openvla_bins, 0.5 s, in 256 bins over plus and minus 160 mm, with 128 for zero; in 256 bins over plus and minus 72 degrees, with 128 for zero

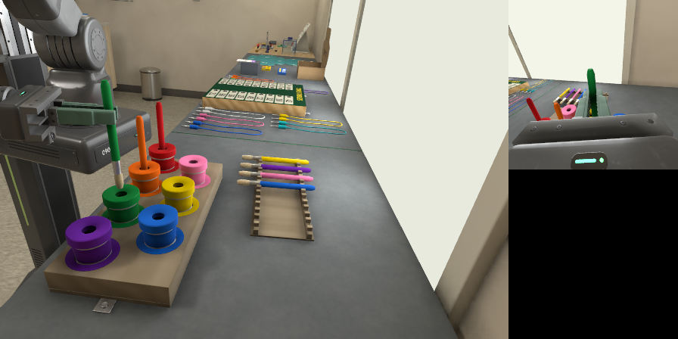R -220 -82 477, 96 1 28, 24 46 -85, 11. Camera 382, 7 -89 -46

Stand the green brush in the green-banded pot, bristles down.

125 171 150 128 128 128 24
